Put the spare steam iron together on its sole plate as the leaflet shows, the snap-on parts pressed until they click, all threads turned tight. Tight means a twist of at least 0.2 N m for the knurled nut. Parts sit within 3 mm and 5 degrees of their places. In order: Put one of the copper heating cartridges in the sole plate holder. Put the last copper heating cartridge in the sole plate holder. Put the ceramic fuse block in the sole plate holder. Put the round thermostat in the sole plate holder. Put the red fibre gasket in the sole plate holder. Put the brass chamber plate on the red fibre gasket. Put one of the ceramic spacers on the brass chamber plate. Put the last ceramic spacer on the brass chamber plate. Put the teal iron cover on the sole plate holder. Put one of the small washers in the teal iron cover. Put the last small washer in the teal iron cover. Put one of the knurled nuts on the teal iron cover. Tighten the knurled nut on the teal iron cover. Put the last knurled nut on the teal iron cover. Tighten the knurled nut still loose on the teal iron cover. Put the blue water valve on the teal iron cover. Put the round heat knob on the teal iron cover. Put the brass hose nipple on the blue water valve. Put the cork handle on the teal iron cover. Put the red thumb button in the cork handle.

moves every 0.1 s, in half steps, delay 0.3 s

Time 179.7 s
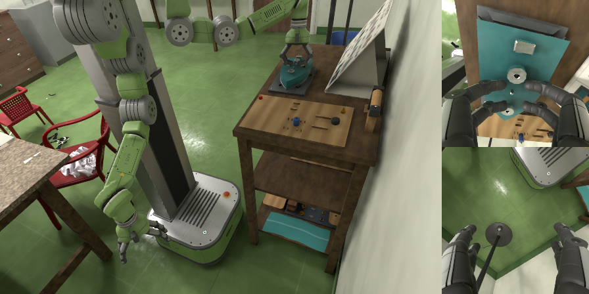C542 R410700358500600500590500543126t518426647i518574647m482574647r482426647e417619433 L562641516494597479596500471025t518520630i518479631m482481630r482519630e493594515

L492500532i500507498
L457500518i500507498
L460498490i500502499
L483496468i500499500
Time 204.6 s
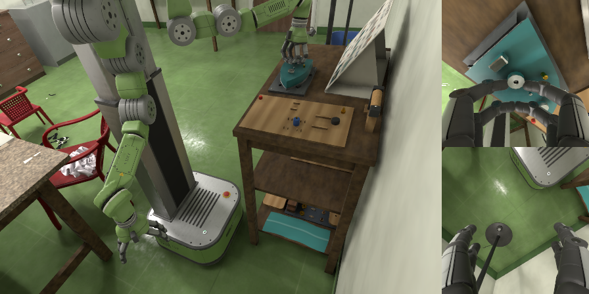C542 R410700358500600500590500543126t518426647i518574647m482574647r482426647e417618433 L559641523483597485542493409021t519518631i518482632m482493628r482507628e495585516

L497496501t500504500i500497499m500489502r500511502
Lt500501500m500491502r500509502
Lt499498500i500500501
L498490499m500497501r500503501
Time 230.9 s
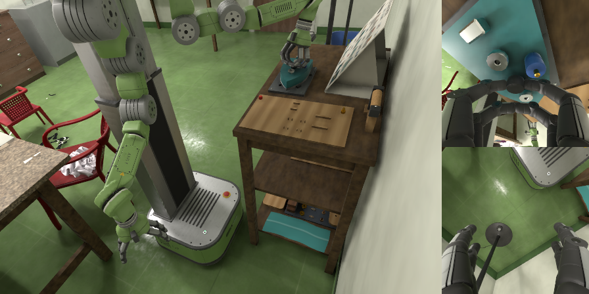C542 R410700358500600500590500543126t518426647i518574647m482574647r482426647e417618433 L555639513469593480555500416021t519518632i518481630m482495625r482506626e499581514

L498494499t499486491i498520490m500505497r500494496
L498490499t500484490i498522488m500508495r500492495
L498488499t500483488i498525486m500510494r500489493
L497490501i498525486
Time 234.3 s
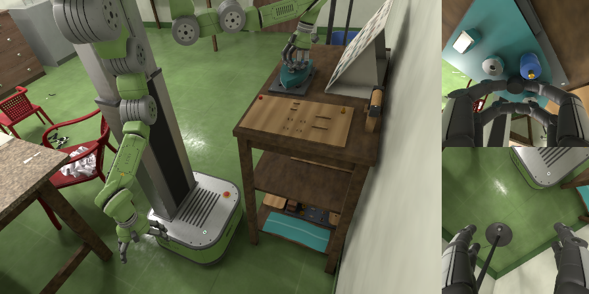C542 R410700358500600500590500543126t518426647i518574647m482574647r482426647e417619433 L555641514467594490540504409020t519517632i518481630m482495625r482506626e499581512

L497508501i497528483
L497512501i497528483
L497514501i497528483
L497518501i497529484
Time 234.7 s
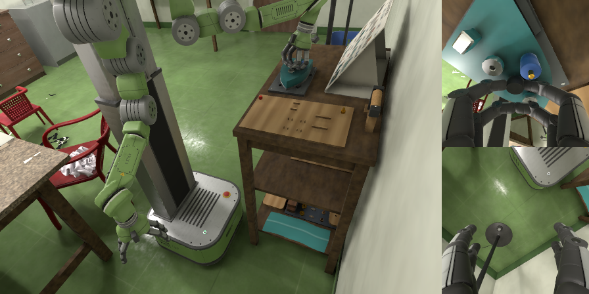C542 R410700358500600500590500543126t518426647i518574647m482574647r482426647e417619433 L555641514468594490540504409020t518517632i518481630m482495625r482506626e499581512

L497520501i497529484
Lt500481486i497529483
Lt500482489i500530481
L496506503
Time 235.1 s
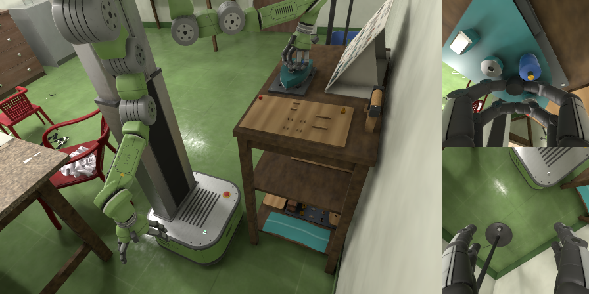C542 R410700358500600500590500543126t518426647i518574647m482574647r482426647e417619433 L555642514469594490541504409020t518517630i518480630m482495625r482506626e499583512

L496494503
L497488501
L497486501
L496486500t500480487
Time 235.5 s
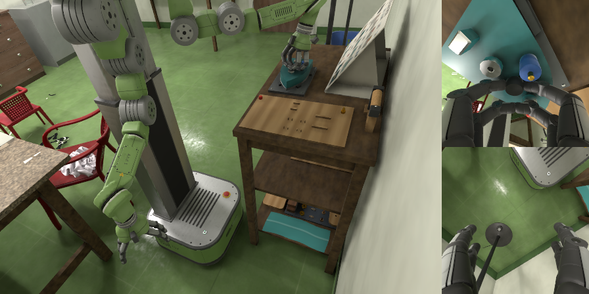C542 R410700358500600500590500543126t518426647i518574647m482574647r482426647e417619433 L555642514469595490541504409020t518517630i518480631m482495625r482506626e498583512

L496488498
Lt501479484i500527482
hold
Lt501482488i500523487m500511493r500488492
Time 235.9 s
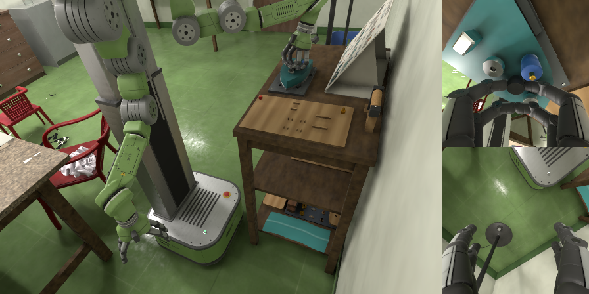C542 R411699358500600500590500544126t518426647i518574647m482574647r482426647e417619433 L555641514467594490541504409020t518518632i518482630m482495625r482506626e499581513

L496494498t501492496i500510496m500505497r500495497
L496498498t502512503i500509496m500502502r500498501
L496496498t502505500i500517490m500509497r500491496
Lt502503500i500516491r500491496
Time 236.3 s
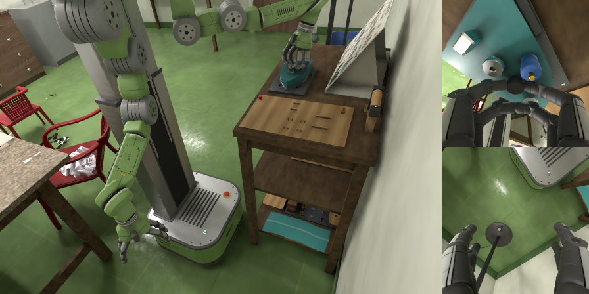C542 R411699358500600500590500543126t518426647i518574647m482574647r482426647e417619433 L555641514467594490541505409021t516518632i518482631m482495625r482506626e499581512

L498496495500502500500t501502501i500501500m500490503r500509503
Lt500496497i500493501m500484503r500514503
Li500492501m500485503
Li500494500
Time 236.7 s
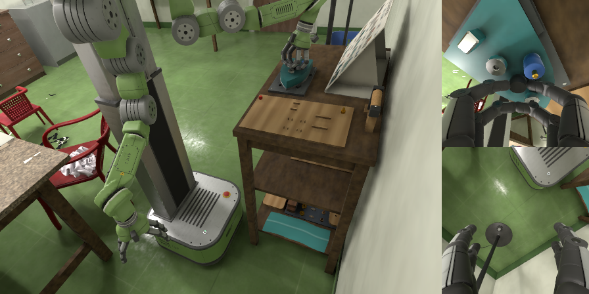C542 R410699359500600500590500544126t518426647i518574647m482574647r482426647e417619433 L555641515467594490541504409023t518524633i518485629m482495627r482507628e499581513

Li500496500
Li500499500
L496500503i500502500r500501500
L496500503
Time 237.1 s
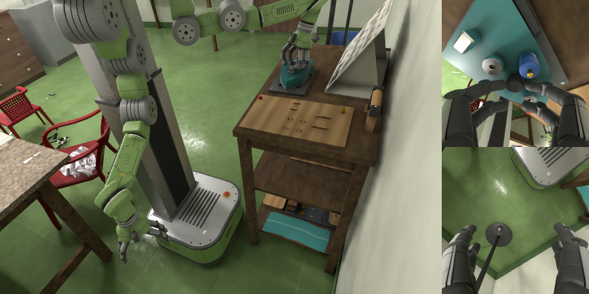C542 R411700358500600500590500543126t518426647i518574647m482574647r482426647e417619433 L555640514467594490540504408027t518521630i518478631m482481630r482519630e499581512

hold
hold
L497484501t500501501
L500466496
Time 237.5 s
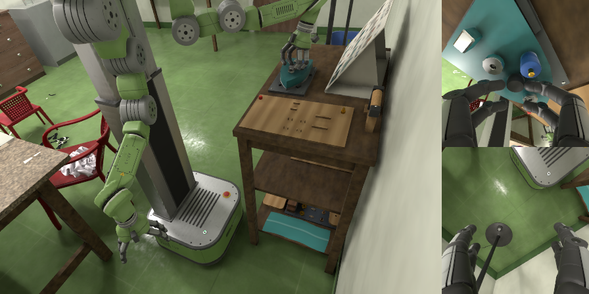C542 R410700358500600500590500543126t518426647i518574647m482574647r482426647e417619433 L555640514467594490540504408027t518521630i518478631m482480630r482521631e499581512

L509454473501506494500
L520454448503514490500e507484479
Re499496497 L530468425504520488500e514504469
L536486413502522488500
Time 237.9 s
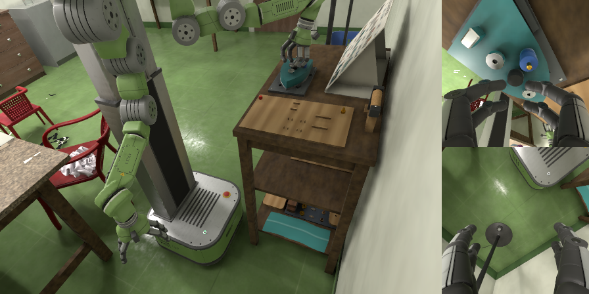C542 R410700358500600500590500544126t518426647i518574647m482574647r482426647e417619433 L555636513468594491540504408027t518521631i518479631m482479630r482521631e499578512

L538502405500520487500
L537512407500520487500e520514461
Re498498499 L537516407501520485500e521512459
L536518408499520484500
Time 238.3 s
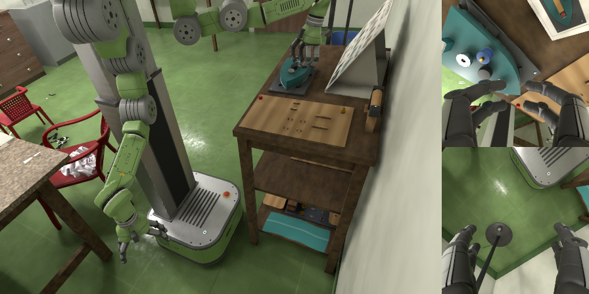C542 R410700358500600500590500543126t518426647i518574647m482574647r482426647e417618433 L563631497475597497526504404027t518521631i518479631m482479630r482521631e501578506

L536522408497520485500
L538524409497520485500
L538526409497520485500
L537528411498520483500
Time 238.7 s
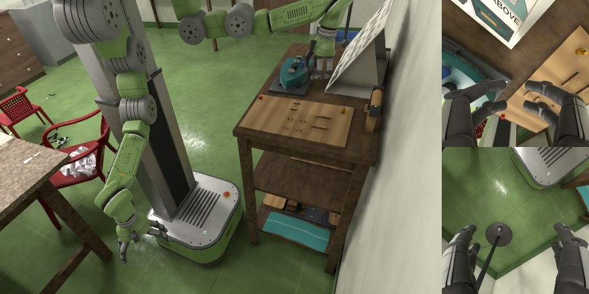C542 R410700358500600500590500543126t518426647i518574647m482574647r482426647e417618433 L571635477484599501512503401027t518521631i518479631m482479630r482521631e506581497

L534530416497520485500
L531530424496518487500
L522526444495512488500
L515522467496506491500
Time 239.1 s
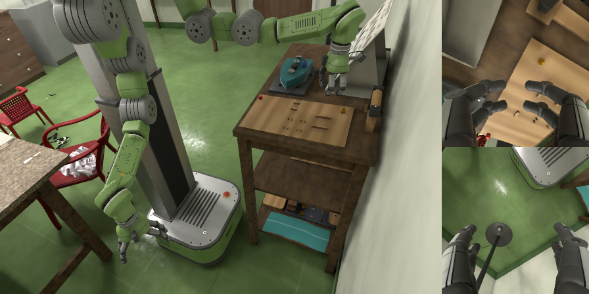C542 R410700358500600500590500543126t518426647i518574647m482574647r482426647e417618433 L580641458493600502497502400027t518521631i518479631m482479630r482521631e512585488

L506512488
hold
hold
hold
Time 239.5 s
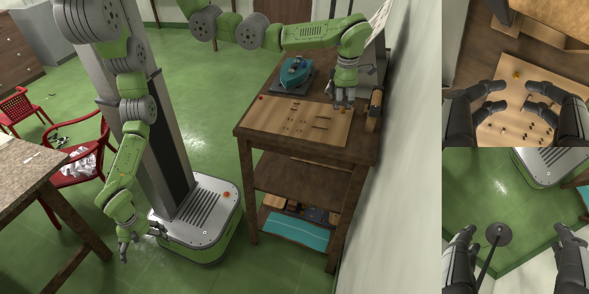C542 R410700358500600500590500543126t518426647i518574647m482574647r482426647e417618433 L585646447500600501489501401027t518521631i518479631m482479630r482521631e516586481

L499500502
hold
L497502501t500499500i500501500r500499500
L497504501t500494497i500508496m500508496r500492496
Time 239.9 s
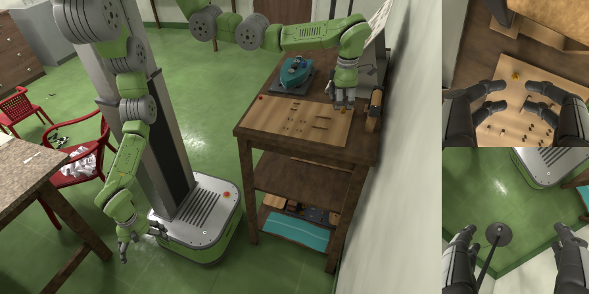C542 R410700358500600500590500543126t518426647i518574647m482574647r482426647e417618433 L585646447500600500489500401027t518521631i518479631m482479630r482521631e515586481

L496512503t500497500i500502500m500502500r500498500
L496518503t500496498i500506498m500506498r500494498
L496524503t500490495i500515493m500514493r500486493
L499526502t500500499i500502500m500501500r500498500
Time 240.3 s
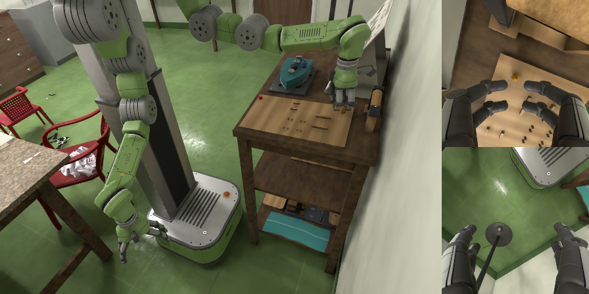C542 R410700358500600500590500543126t518426647i518574647m482574647r482426647e417618433 L585647447500600500489500401020t518518630i518482629m482483629r482517629e515587482

L499524502t500503502i500495503m500495503r500505503
L499518502t500506504m500491505
L496520503i500489507
Li500488509
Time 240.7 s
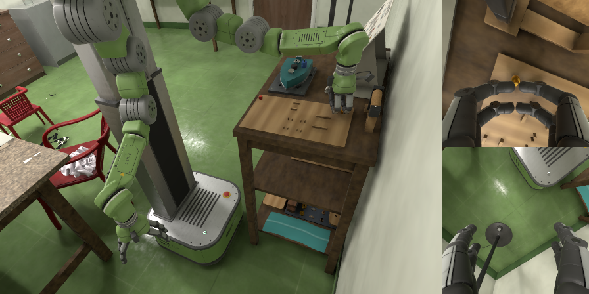C542 R410700358500600500590500543126t518426647i518574647m482574647r482426647e417618433 L585652447500600500489500401006t518514628i518492624m482490627r482510627e515589482

Li500486511
Li500484512
Li500483514
Lt500493500i500495509m500505500r500495500
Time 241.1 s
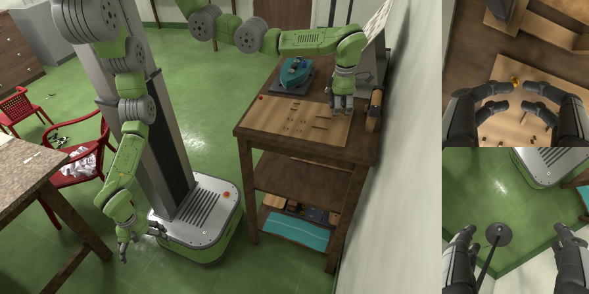C542 R410700358500600500590500543126t518426647i518574647m482574647r482426647e417618433 L585653447502600500489500401012t518518631i518490623m482483630r482517630e515589482

Lt500494500i500498507
Lt500495499i500498506
Lt500496500i500498507m500505500r500495500
Li500498507m500505500r500495500
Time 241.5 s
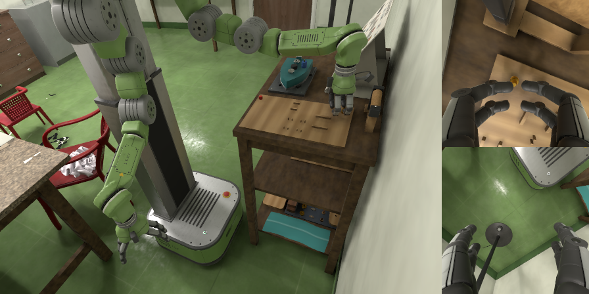C542 R410700358500600500590500543126t518426647i518574647m482574647r482426647e417618433 L585652447502600500489500401009t518514631i518490624m482485630r482515630e515589482

Lt500502500m500505500r500495500
Lm500505500r500495500
Lm500505500r500495500
Li500498508
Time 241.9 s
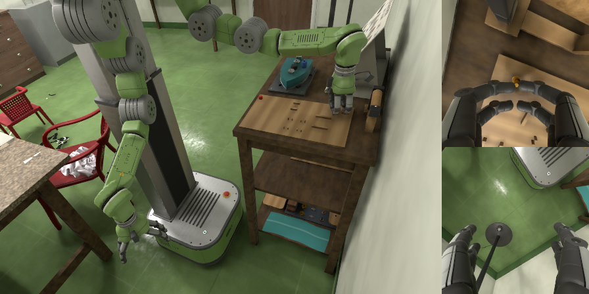C542 R410700358500600500590500544126t518426647i518574647m482574647r482426647e417618433 L585653448502600500489500401003t518511631i518492623m482491630r482509630e515589482

hold
Lt500497499i500495507m500504498r500496498
Lt500493497i500499504m500508494r500492494
Lt500491495i500503502m500512491r500488491
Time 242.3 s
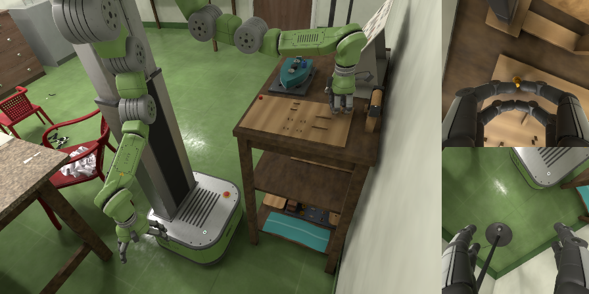C542 R410700358500600500590500544126t518426647i518574647m482574647r482426647e417618433 L585653448502600499490500401004t518514631i518494623m482493631r482506631e515589482

Lm500512492r500488492
Lt500492496i500505503m500513492r500487492
hold
hold
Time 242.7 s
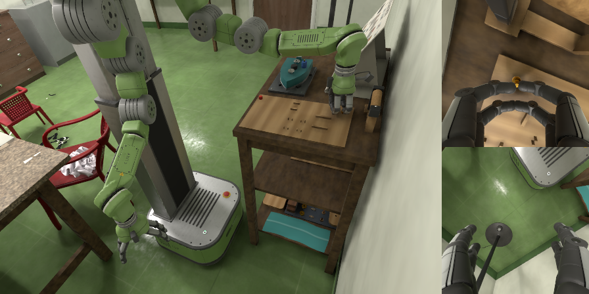C542 R410700358500600500590500543126t518426647i518574647m482574647r482426647e417618433 L585653447502600499489500401002t518511630i518493622m482494630r482506630e515589482

L502500501500500500500t500494496i500503504m500512493r500488493
Lt500495497i500501505m500510494r500490494
L499504502t500494496i500502503m500512493r500488493
hold
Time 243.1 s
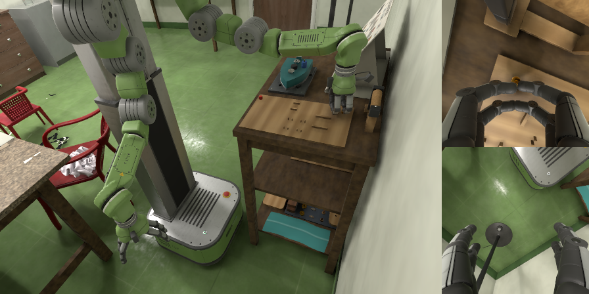C542 R410700358500600500590500543126t518426647i518574647m482574647r482426647e417618433 L585653447502600499489500401000t518510630i518495622m482494630r482506630e515589482

Lt500492495i500504501m500514492r500486492
hold
L499500502500500500500
Lm500513492r500487492
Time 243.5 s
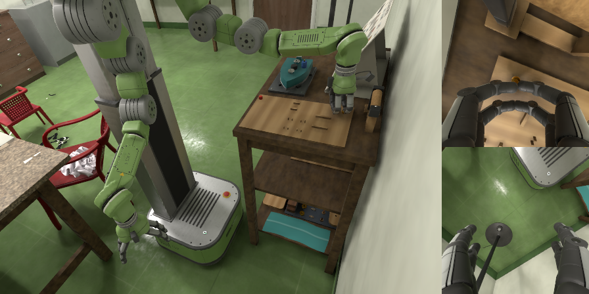C542 R410700358500600500590500543126t518426647i518574647m482574647r482426647e417618433 L585652447503600499489500401000t518510631i518495624m482494630r482506631e514590482

Lt501492494i500504501m500514491r500486491
Lm500513491r500487491
L499498502500500500500i500504501
Lt500492495
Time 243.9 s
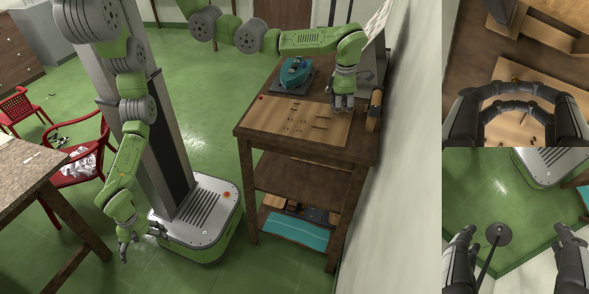C542 R410700358500600500590500543126t518426647i518574647m482574647r482426647e417618433 L586652447503600499489500401000t518509631i518496624m482494631r482505631e514590482

Lt500493496m500512492r500488492
Lt500496498i500500502m500507495r500493495
Lt500498498i500498503m500505496r500495496
Lt500499498i500497503m500503497r500497497
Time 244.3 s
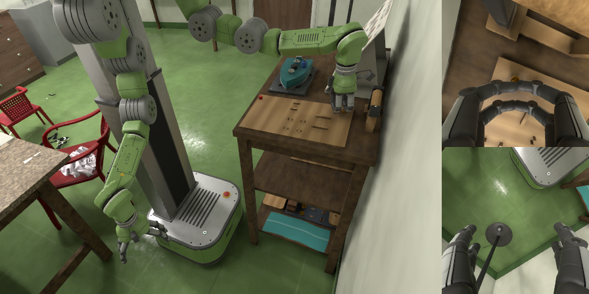C542 R410700358500600500590500543126t518426647i518574647m482574647r482426647e417618433 L586652447503600499489500401000t519508630i518496625m482494631r482505631e514589482

Lt500503499i500493504m500495499r500505499
Lt500508501i500489505m500487500r500513500
Lt500509502i500488505m500485501r500515501
Lt500506500i500487505m500490501r500511501
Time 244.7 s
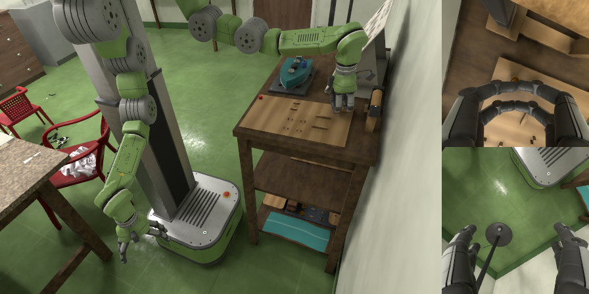C542 R410700358500600500590500543126t518426647i518574647m482574647r482426647e417618433 L586651447503600499489500401000t519509630i518495626m482494630r482506630e514589482

L496506503i500488505r500504500
Li500489506m500499500
Li500491506m500501500r500499500
Lr500499500
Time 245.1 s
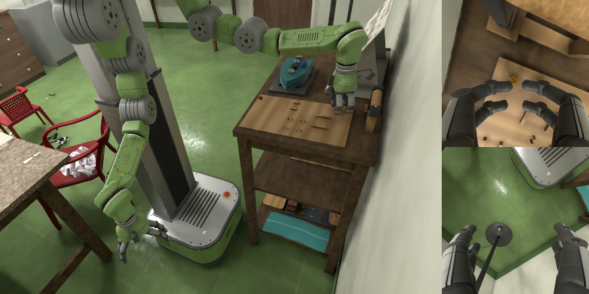C542 R410700358500600500590500543126t518426647i518574647m482574647r482426647e417618433 L586651447504600499489500401015t519517631i518486627m482480631r482520631e514589482

Li500502500r500499500
Li500504499m500501500r500499500
Li500505499m500501500
Lm500501500r500499500
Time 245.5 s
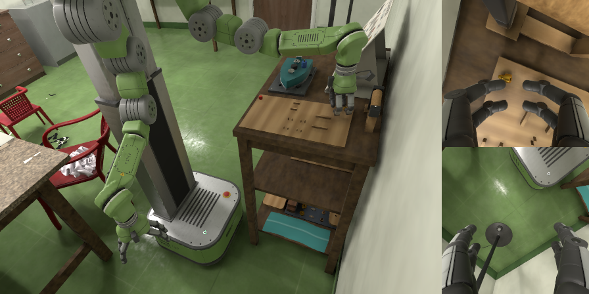C542 R410700358500600500590500544126t518426647i518574647m482574647r482426647e417618433 L586652447503600499490500401024t519518630i518477632m482481631r482519630e514590482

Lm500501500r500499500
Lm500501500
L495496502501500503500
L490494502502500505500
L493486501502496505500
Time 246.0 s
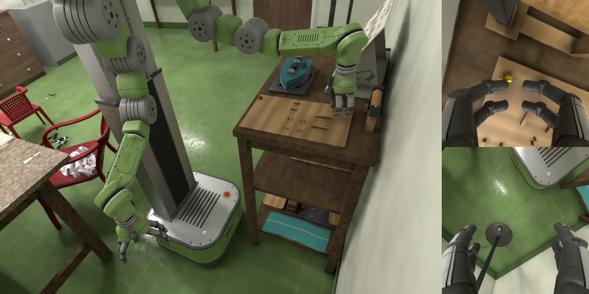C542 R410700358500600500590500543126t518426647i518574647m482574647r482426647e417618433 L586652447503600499489500401019t519518630i518482631m482482631r482518630e514590482

L496480500500488504500
L496484500500482504500
L496494500501480503500
L496498500501484503500
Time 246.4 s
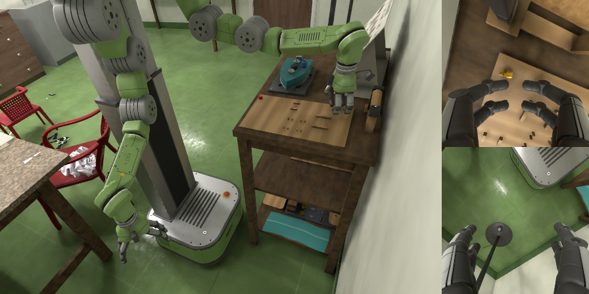C542 R410700358500600500590500543126t518426647i518574647m482574647r482426647e417618433 L584650447500600500492500400019t519517630i518482631m482482630r482518630e515588481

L496498498501490503500
hold
hold
hold
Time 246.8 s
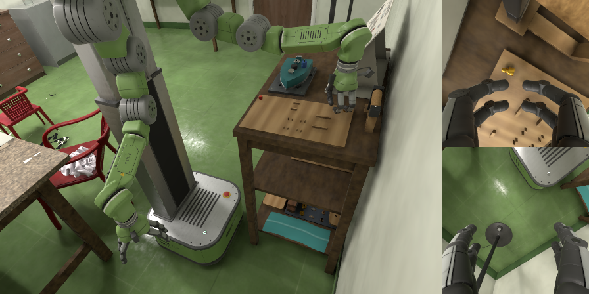C542 R410700358500600500590500543126t518426647i518574647m482574647r482426647e417618433 L584649447497600500504501400019t519517630i518482631m482482630r482518630e516587481

hold
hold
L499498502
L502498501
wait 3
L499492502
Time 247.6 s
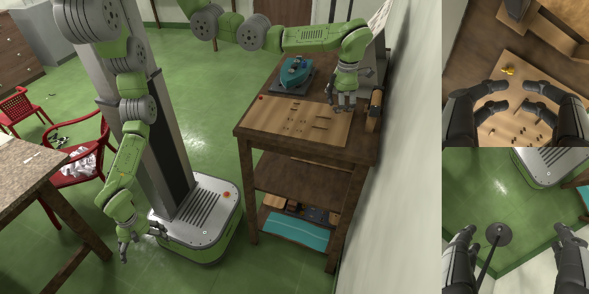C542 R410700358500600500590500543126t518426647i518574647m482574647r482426647e417618433 L584649447497600501505501400019t519517630i518482631m482482630r482518630e517586481

L500486504499498497500
L507490513
L515502519500498496500
L515520515
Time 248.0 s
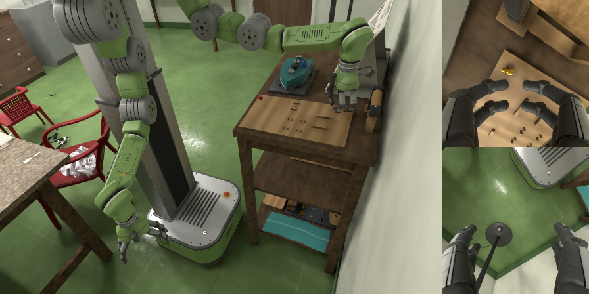C542 R410700358500600500590500543126t518426647i518574647m482574647r482426647e417618433 L584648447497600501505501400019t519517630i518482631m482482630r482518630e517586481

L505536507499500497500
L498534504
L497522501
L497510501
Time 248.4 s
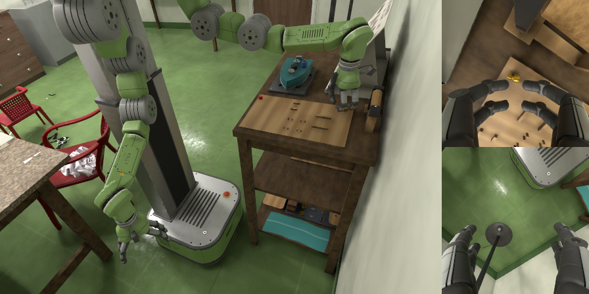C542 R410700358500600500590500543126t518426647i518574647m482574647r482426647e417618433 L587651449499600501507501400019t519517630i518482631m482482630r482518630e517587482

hold
hold
hold
L500504500i500499502
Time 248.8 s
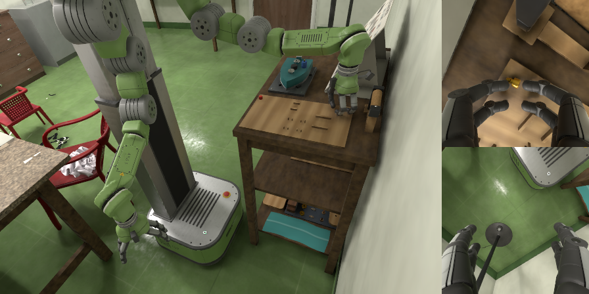C542 R410700358500600500590500543126t518426647i518574647m482574647r482426647e417618433 L587654450501600500507500400019t519517630i518483630m482482630r482518630e517589482

L502504501
L501504503
L499504502
Li500499502
